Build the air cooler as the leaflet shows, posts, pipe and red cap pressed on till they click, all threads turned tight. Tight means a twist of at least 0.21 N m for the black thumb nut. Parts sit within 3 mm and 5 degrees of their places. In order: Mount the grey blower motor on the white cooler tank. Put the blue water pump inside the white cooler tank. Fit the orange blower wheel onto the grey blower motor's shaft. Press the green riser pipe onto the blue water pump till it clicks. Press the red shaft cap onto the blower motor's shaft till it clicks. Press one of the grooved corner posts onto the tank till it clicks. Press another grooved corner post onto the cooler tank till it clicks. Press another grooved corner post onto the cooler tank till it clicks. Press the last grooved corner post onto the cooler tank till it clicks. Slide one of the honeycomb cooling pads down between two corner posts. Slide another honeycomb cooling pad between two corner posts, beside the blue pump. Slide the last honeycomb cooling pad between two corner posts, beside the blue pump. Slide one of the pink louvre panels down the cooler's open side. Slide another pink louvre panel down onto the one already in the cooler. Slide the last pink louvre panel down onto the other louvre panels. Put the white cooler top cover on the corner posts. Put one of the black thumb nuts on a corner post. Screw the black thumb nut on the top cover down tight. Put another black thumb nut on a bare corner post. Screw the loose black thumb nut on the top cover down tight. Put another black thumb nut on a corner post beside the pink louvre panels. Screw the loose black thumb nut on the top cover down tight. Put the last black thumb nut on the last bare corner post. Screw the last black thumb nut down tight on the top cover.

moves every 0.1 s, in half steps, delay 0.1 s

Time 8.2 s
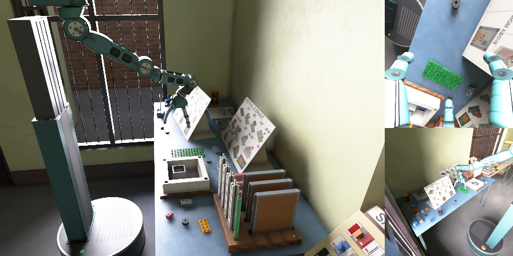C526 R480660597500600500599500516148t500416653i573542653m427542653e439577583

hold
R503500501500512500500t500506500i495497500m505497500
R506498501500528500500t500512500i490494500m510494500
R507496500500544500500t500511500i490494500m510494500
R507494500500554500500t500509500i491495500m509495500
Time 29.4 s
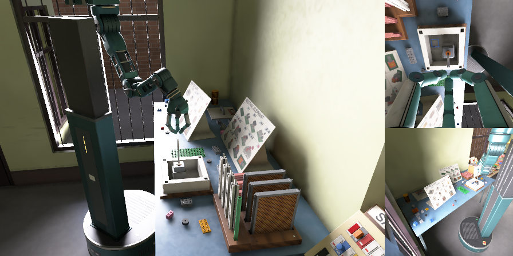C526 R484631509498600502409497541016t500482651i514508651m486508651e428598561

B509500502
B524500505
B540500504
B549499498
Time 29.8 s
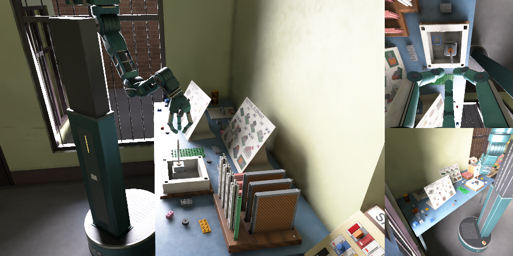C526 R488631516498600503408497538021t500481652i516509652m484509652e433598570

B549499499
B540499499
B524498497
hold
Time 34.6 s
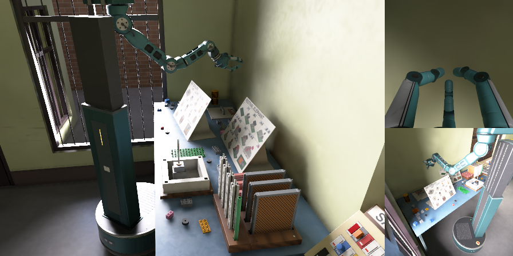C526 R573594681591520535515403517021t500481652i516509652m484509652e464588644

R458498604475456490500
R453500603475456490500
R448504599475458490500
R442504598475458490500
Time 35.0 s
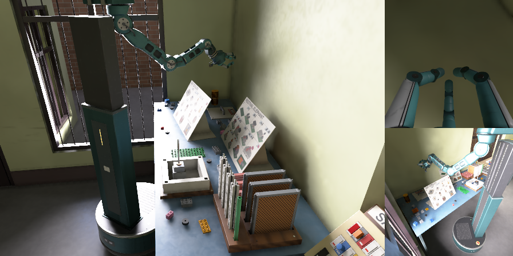C526 R563593704578523558500407537021t500481652i516509652m484509652e463587650

R438506596473456489500
R435506593473454489500
R431508588473454489500
R426510584474456486500
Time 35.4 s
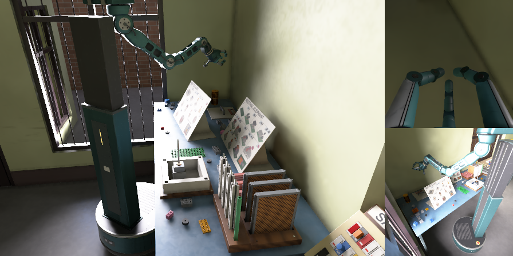C526 R550595724559530575479417551021t500481652i516509652m484509652e460585657

R422512582474454486500
R420512579474454486500
R418512575473454484500
R412516570472452483500
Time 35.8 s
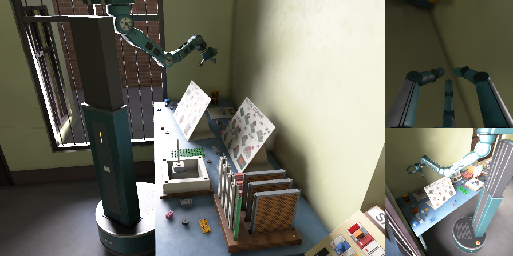C526 R533598741536541584453430554021t500481652i516509652m484509652e456585664

R408514568472450483500
R406516562472450483500
R404516558471448481500
R401518553471446478500
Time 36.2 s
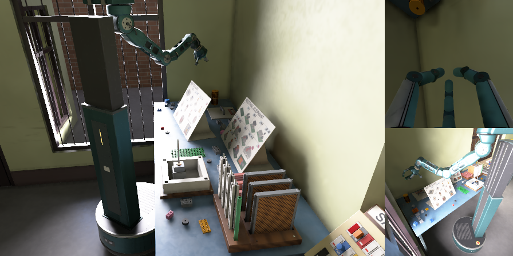C526 R513602755513555582427449546021t500481652i516509652m484509652e451583671

R399518550471446478500
R395520545470444477500
R394518539468440473500
R392518533467438472500
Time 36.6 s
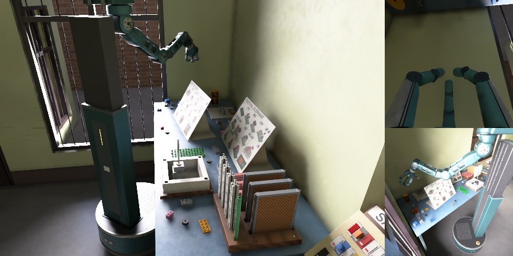C526 R492606765492572569407470521021t500481652i516509652m484509652e444581678

R389518528467436469500
R387518524465430465500
R386514520466428463500
R393510515465428461500
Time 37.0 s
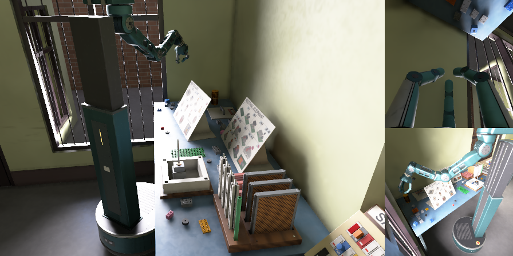C526 R468610770484589543403493478021t500481652i516509652m484509652e433579685

R401508510468430462500
R419502508472440465500
R438500505480452473500
R468498502489472483500
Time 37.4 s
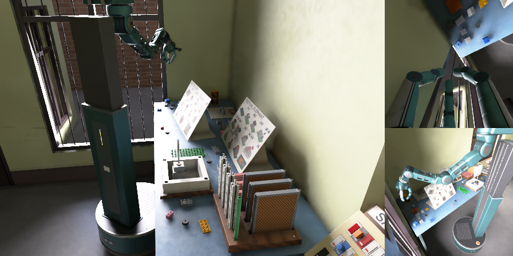C526 R449612771495598517423507437021t500481652i516509652m484509652e423577690

R490500499
hold
hold
hold
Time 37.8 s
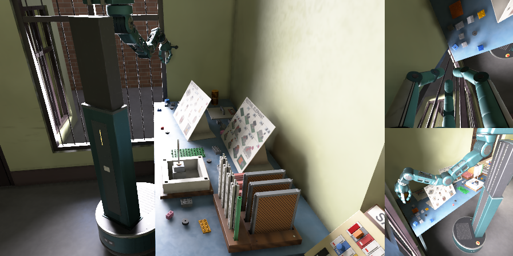C526 R447612771499599514428509431021t500481652i516509652m484509652e422578690

hold
R498502501
R500508500e500508500
R500518500e500520500
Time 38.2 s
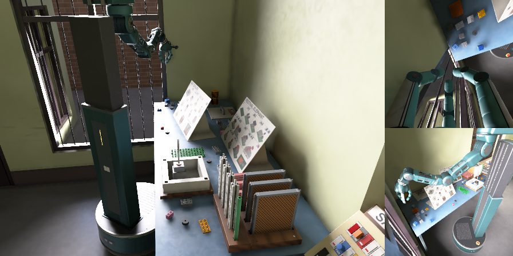C526 R447612771499599514428509431021t500481652i516509652m484509652e422578690

R502530499e500532500
R500538500e500538500
R500546500e500542500
R500552500e499546498
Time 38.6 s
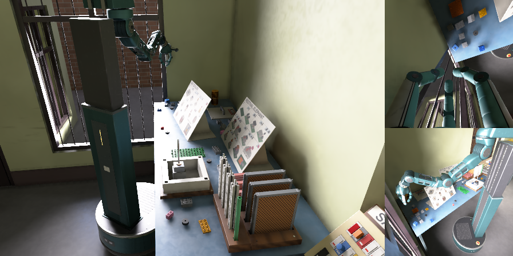C526 R447619771498599514428509431021t500481652i516509652m484509652e422586690

R500552500e499546498
R500546500e500544500
R500542500e500542500
R500538500e500540500
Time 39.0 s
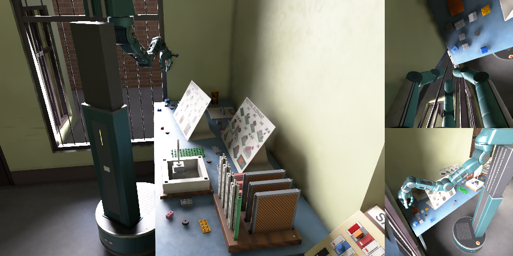C526 R447629771498599514428509431021t500481652i516509652m484509652e422595690

R500538500e500540500
R500540500e500540500
R500542500e500542500
R500540500e500542500
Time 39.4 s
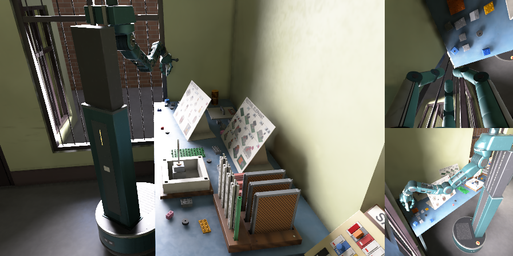C526 R447638771498599514428509431021t500481652i516509652m484509652e422603690

R500542500e500542500
R500540500e500542500
R500544500e500544500
R500544500e500544500
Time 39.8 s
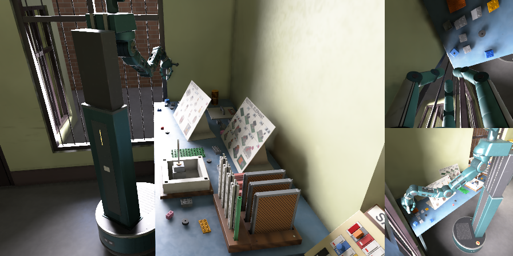C526 R447646771498599514428509431021t500481652i516509652m484509652e422612690

R500540500e500542500
R500538500e500540500
R500540500e500540500
R500542500e500542500
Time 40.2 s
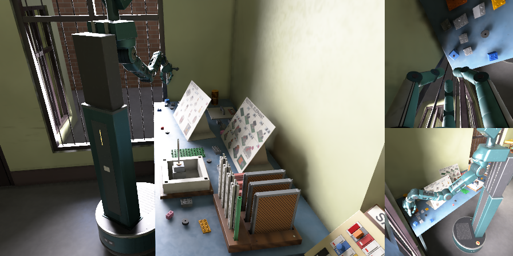C526 R447655771498599514428509431021t500481652i516509652m484509652e422621690

R500542500e500544500
R500544500e500544500
R500542500e500542500
R499538498e500542500
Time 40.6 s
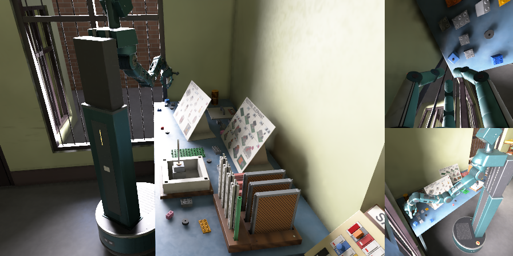C526 R447664771498599514428509431021t500481652i516509652m484509652e422630690

R500530500e501538502
R500522500e502528503
R500510500e501514502
hold
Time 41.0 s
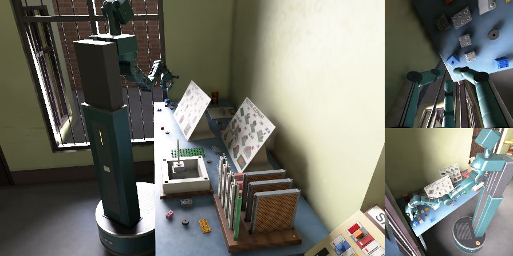C526 R447670771498599514428509431021t500481652i516509652m484509652e422636690

hold
hold
hold
R500518500
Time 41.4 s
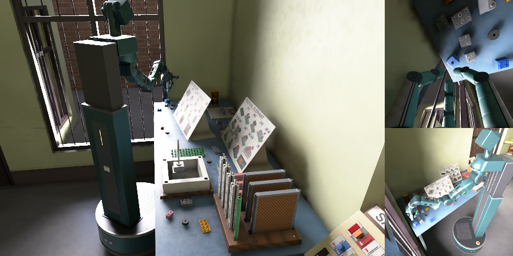C526 R447670771498599514428509431021t500481652i516509652m484509652e422636690

R500534500
R501542497498498501500
R501536497
R501522497
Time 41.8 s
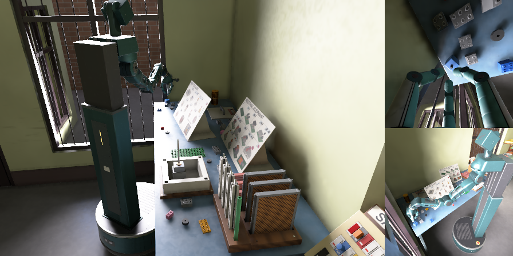C526 R447677771498599513429508430021t500481652i516509652m484509652e422638689

hold
hold
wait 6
R501500502
hold
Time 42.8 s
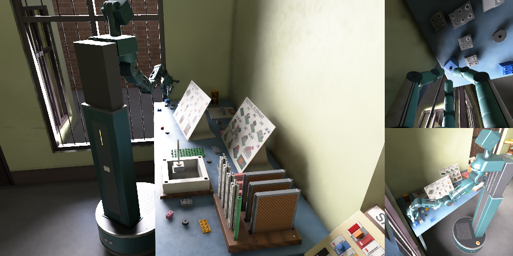C526 R447678771498599513429508430021t500481652i516509652m484509652e422638689

hold
hold
R494518502500504500500
R489536505500506500500
R488542503
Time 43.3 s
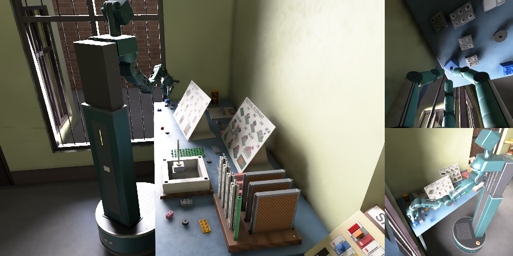C526 R446680771498599513428508431021t500481652i516509652m484509652e421638689

R494534502
R497526499500502500500
R500520500
R500512500
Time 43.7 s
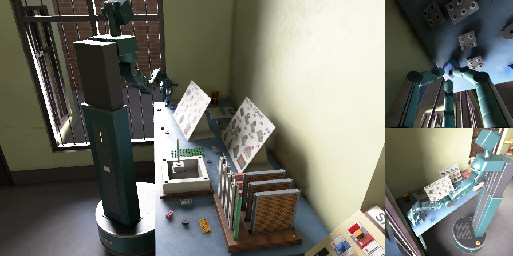C526 R445687772498599513427508433021t500481652i516509652m484509652e420639688

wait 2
R500502500
R500500500i501501501
hold
Ri502501501
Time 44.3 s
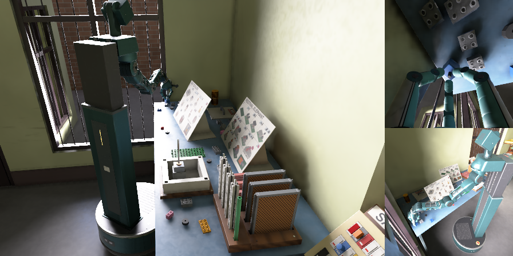C526 R445687772498599513426508433021t500481652i516509652m484509652e420639688

hold
R500500500
hold
Ri502501501
Rt500502500i499499500m502499500
Rt500504500i496498500m504497500
Rt500504500
Rt500504500i496498500m505497500
Rt500504500i496498500m505497500
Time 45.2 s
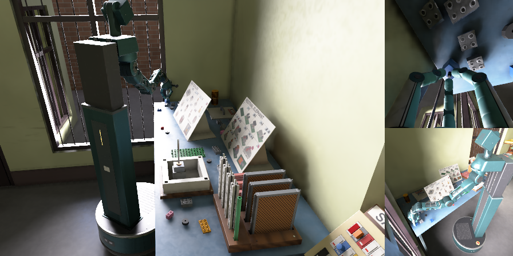C526 R445687772498599513426508433013t500485652i513507652m488507653e420639688

Rt500504500i496498500m505497500
Rt500504500i496497500m505497500
Rt500504501i495497500m505497500
Rt500502499i497498498m504498498
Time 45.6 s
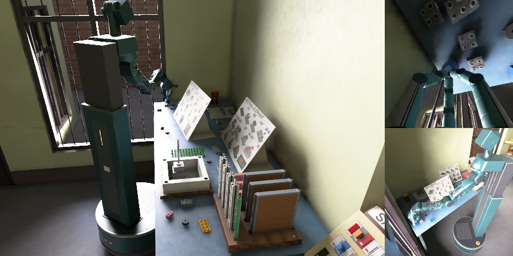C526 R445687772498599513426508433005t500489653i510506653m492505654e420639688

Rt500507495i490494493m511493492
Rt500513492i483490488m518490487
Rt500514492i481489487m519489486
hold
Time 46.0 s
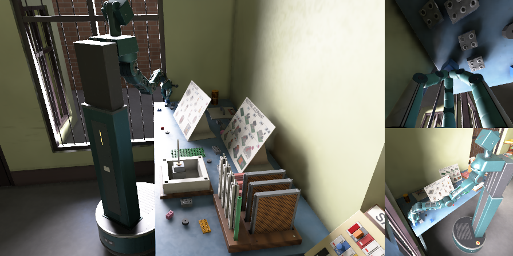C526 R445687772498599513426508433002t500490652i509505652m493504652e420639688

hold
R500496500
R500492500
R500488500
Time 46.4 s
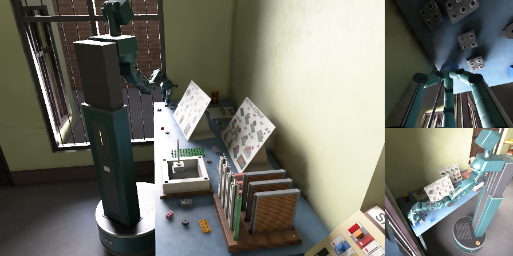C526 R445687772498599513426508433002t500490652i509505652m493504652e420639688

R500488500
hold
hold
hold
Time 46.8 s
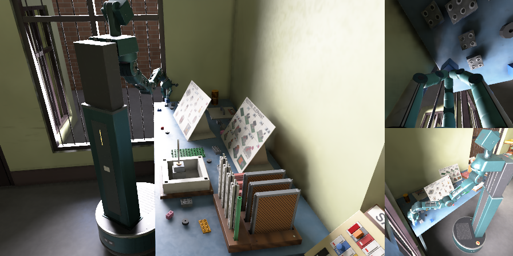C526 R445685772498599513426508433002t500490652i509505652m493504652e420639688

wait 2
R500494500
R500482500e502488499
R500466500e502472499
R500452500e502460499
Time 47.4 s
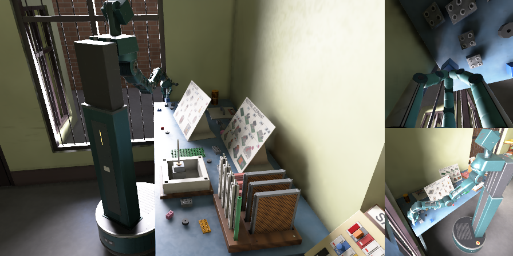C526 R445682772498599513427508433002t500490652i509505652m493504652e420636688

R500452500e502458499
R500456500e502460499
R500462500e501462497
R500462500e501462497
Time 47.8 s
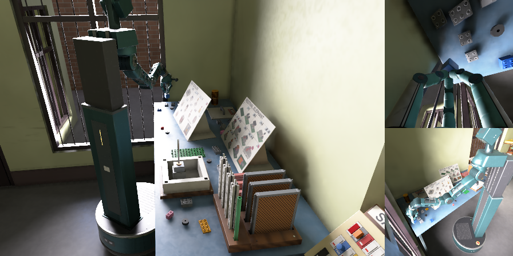C526 R445672772498599513427508433002t500490652i509505652m493504652e420628689

R500462500e501462497
R500460500e501462497
R500462500e501462497
R500470500e501464497
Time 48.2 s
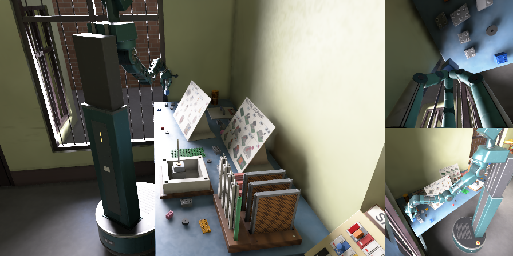C526 R445664772498599513426508433002t500490652i509505652m493504652e420620689

Re499476496
hold
R500500500i483489488m517489488
hold
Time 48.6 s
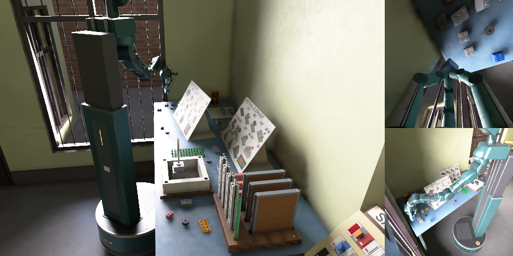C526 R445663772498599513426508433002t500490652i509505652m493504652e420617688

hold
R502460499502500499500i483489488
R505422497503502501500i483489488m517489488
R519396497503506501500i483489488m517489488
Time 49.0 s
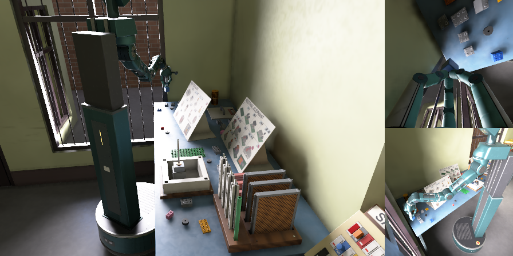C526 R446655772499599514426509433002t500490652i509505652m493504652e420616689

R537396495500510500500i483489488m517489488
R562406493500518500500i483489488m517489488
R583426488498526501500i483488488m517489488
R601452482498530501500i483488488m517489488
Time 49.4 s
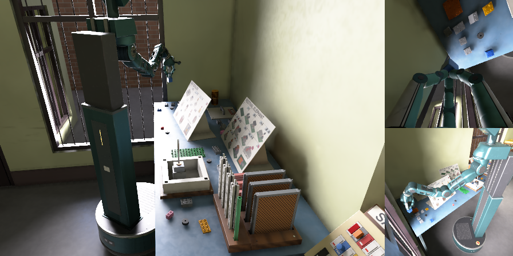C526 R457637770500599515419509443002t500490652i509505652m493504652e427607693

R609472476499532498500i483488488m517489488
R612492467499534498500i483488488m517489488
R610502464500536500500t500514492i483488488m517489488
R608506457500536500500i483488488m517489488
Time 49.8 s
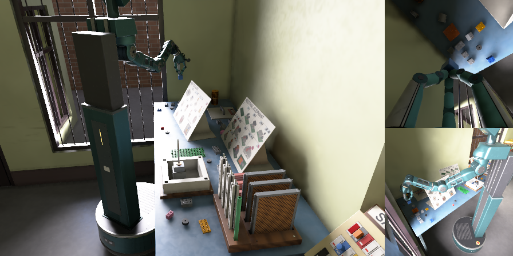C526 R480634764503599514407508464002t500490652i509505652m493504652e437601693

R605508452499534498500i483488488m517489488
R604508446501534497500i483488488m517489488
R600508441502534499500i483488488m517489488
R596508435500534500500i483488488m517489488
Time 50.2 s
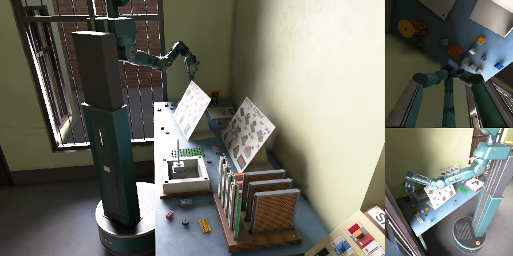C526 R502635753507599513401508488002t500490652i509505652m493504652e447598689

R594506431500534500500i484488488m516489488
R590508426499534498500i484488488m516489488
R585508422499534498500i484488488m516489488
R580508418500536500500i484488489m516489489
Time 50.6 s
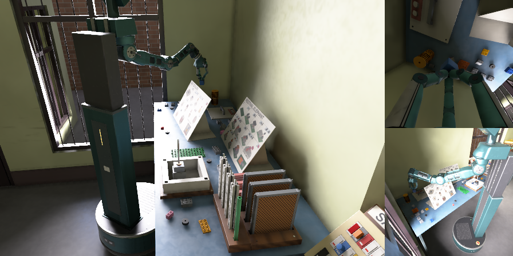C526 R521637738510599510401509512002t500490652i509505652m493504652e457595684

R577506413500536500500i484488489m516489489
R572508409499534498500i484488489m516489489
R567508406499534498500i484488489m516489489
R562508402500534500500i484488488m516489488
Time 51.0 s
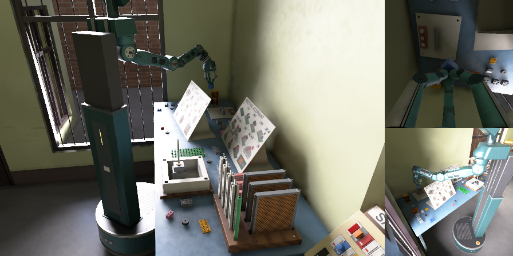C526 R536639719512599508407509536002t500490652i509505652m493504652e465594676

R558508399500534500500i484488488m516489488
R552508397500534500500i484488489m516489489
R546508395499536498500i484488489m516489489
R541508392499536498500i484488489m516489489
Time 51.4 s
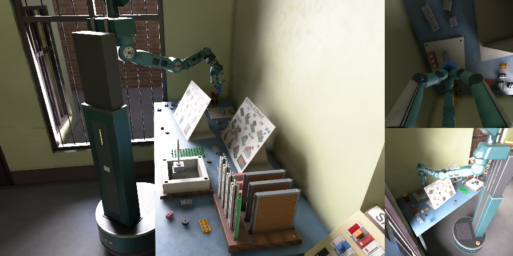C526 R547641698514599505419509558002t500490652i509505652m493504652e472596668

R536508390500536500500i484488489m516489489
R529508388500534500500i484487488m516489488
R525508385500534500500i484487488m516489488
R517510384498536501500i484487489m516489489
